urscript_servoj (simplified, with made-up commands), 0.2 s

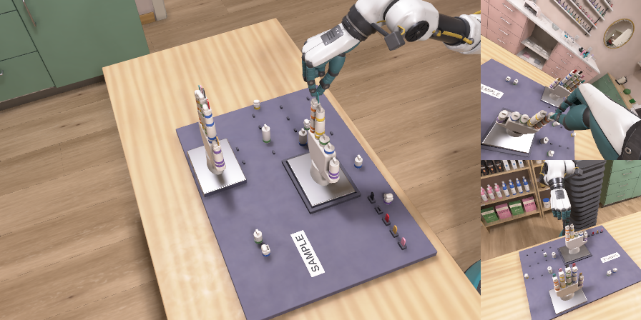R joints 31 39 90 25 -79 17, 559 -501 1108, 12 -4 -99, 93 -33 12, 0, tips 15 43 124, 17 54 126, 6 45 63, -10 43 56, -22 42 51. Torso joints 451. Base. Camera 1010 107 1783, -25 -60 -76, -87 49 -9
servoj([0.5498, 0.6825, 1.5742, 0.4445, -1.3856, 0.2986])
rq_move(255)
set_thumb([0.015, 0.043, 0.124])
set_index([0.017, 0.054, 0.126])
set_middle([0.006, 0.045, 0.063])
set_ring([-0.010, 0.043, 0.056])
set_little([-0.022, 0.042, 0.051])
set_torso([0.451])
set_base([0.000, 0.000, 0.0000])

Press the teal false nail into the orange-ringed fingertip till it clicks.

servoj([0.5308, 0.6776, 1.5819, 0.4247, -1.3663, 0.2985])
set_thumb([0.021, 0.067, 0.113])
set_index([0.021, 0.028, 0.113])
set_little([-0.021, 0.042, 0.051])
set_base([0.000, 0.000, -0.0003])
